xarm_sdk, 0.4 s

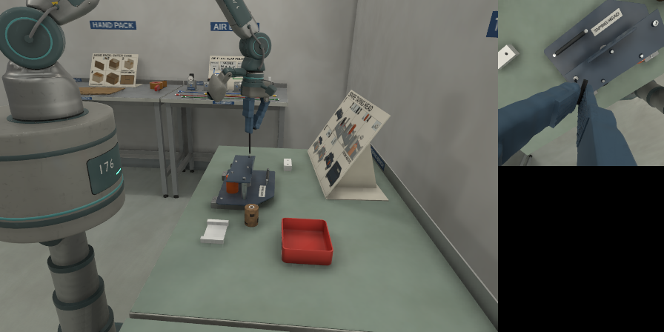R 491 288 1035, -4 -4 -100, -76 -65 5, 4. Base. Camera 615 -716 1324, -12 92 -38, 99 13 1
arm.set_servo_cartesian([490.7, 287.7, 1034.9, 177.1, -0.2, -49.5])
arm.set_gripper_position(34)
base.move(0.0, 0.0, 0.0)

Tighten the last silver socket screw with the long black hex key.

arm.set_servo_cartesian([491.9, 286.9, 1028.1, 176.5, -0.2, -49.4])
arm.set_gripper_position(0)
